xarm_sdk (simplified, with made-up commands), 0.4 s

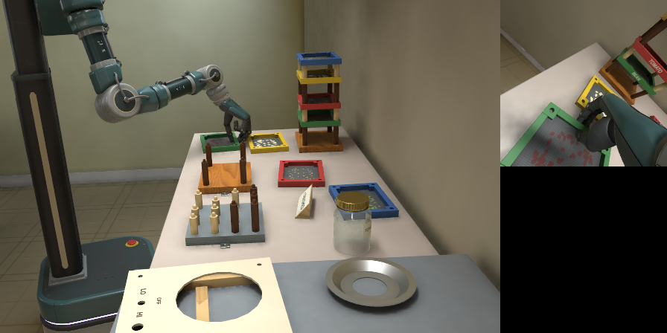R 489 -108 16, -14 2 -99, 98 -15 -14, 8, tips 15 36 124, 23 59 125, 6 58 125, -10 40 61, -21 39 55. Base. Camera 55 -1616 469, 29 90 -33, 95 -32 -4
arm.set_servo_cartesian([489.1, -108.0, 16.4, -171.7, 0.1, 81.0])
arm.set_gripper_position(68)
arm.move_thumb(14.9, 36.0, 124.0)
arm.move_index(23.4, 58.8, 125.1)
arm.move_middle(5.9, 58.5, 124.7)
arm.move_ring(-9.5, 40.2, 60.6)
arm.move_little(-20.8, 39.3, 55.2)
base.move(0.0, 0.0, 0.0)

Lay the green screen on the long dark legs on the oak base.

arm.set_servo_cartesian([490.9, -110.0, 44.1, -170.8, 0.1, 81.0])
arm.set_gripper_position(0)
arm.move_thumb(17.7, 56.1, 116.0)
arm.move_index(21.8, 49.5, 122.0)
arm.move_middle(5.4, 48.3, 120.1)
arm.move_ring(-9.5, 40.8, 58.0)
arm.move_little(-20.7, 39.8, 53.4)
